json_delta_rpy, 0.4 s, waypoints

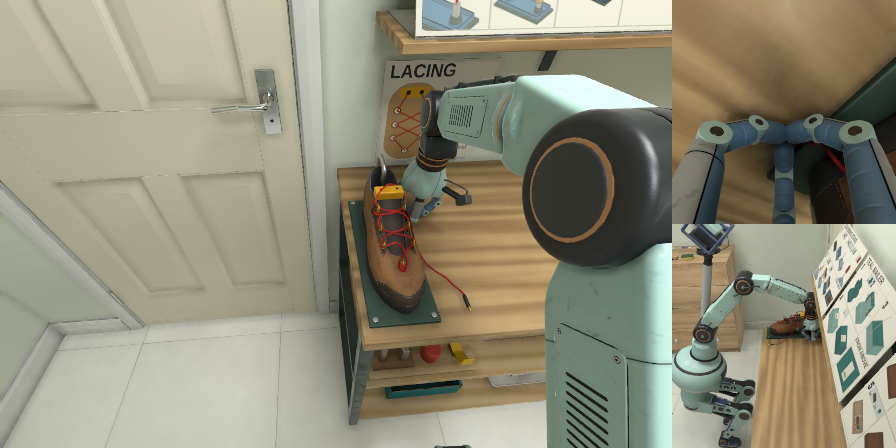R 570 -15 822, 4 4 -100, -13 99 3, 3, tips 0 -5 135, 7 5 135, -13 7 133. Base. Head -5 46. Camera 91 203 1305, 70 -6 -72, -8 -100 0

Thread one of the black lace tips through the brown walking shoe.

{"arm": {"position": {"x": -0.4, "y": -4.5, "z": 9.4}, "grip": 0.00, "thumb": {"thumb_x": 0.0, "thumb_y": 7.1, "thumb_z": -5.4}, "index": {"index_x": -9.1, "index_y": -6.0, "index_z": -7.3}, "middle": {"middle_x": 7.7, "middle_y": -4.6, "middle_z": -4.8}}, "base": {"forward": 0.1, "left": 0.0, "turn_left": 0.0}, "head": {"pan": -0.1, "tilt": 0.0}}
